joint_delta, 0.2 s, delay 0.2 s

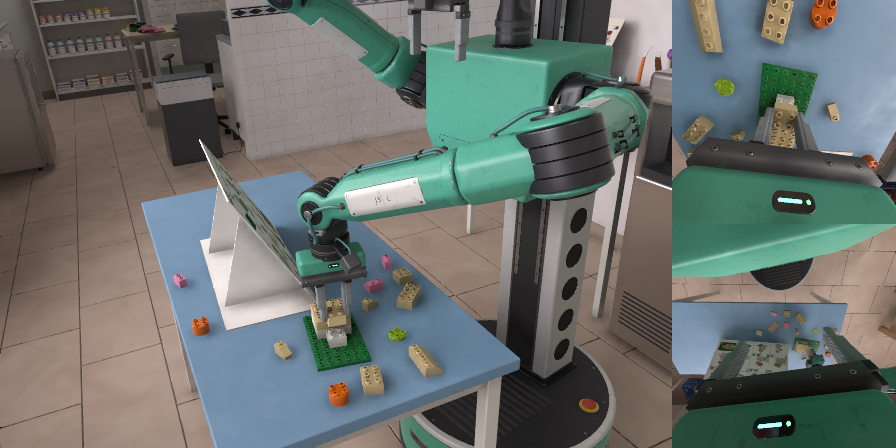R joints 128 17 -67 115 -42 100 -69, 260 -4 467, 0 0 -100, 0 100 0, 110. L joints 100 26 -114 96 98 -70 -44, 588 94 76, -1 0 -100, 93 -37 -1, 30. Torso joints 510. Base. Camera 1025 807 645, -48 -76 -43, -83 56 -6

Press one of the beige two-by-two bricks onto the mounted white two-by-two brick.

R501500500498501501499500 L496494485496497517501470 T499 B500500500
